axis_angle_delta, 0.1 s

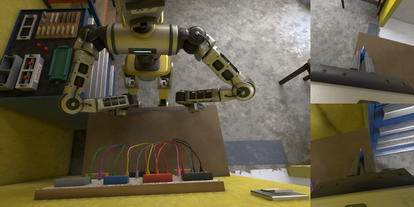R 263 -213 51, 7 -70 -71, -99 -10 0, 12. L 219 344 52, -4 71 -71, 100 7 1, 12. Base. Camera 552 64 952, -36 -1 -93, -2 100 0

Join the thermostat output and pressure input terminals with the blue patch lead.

right position: 1.7 -0.3 2.9; rotation: 0.02 -0.15 0.99 4.6; gripper: 0.0
left position: 1.6 -3.1 3.3; rotation: 0.06 -0.42 -0.90 5.0; gripper: 0.0
base: 0.0 0.0 0.0
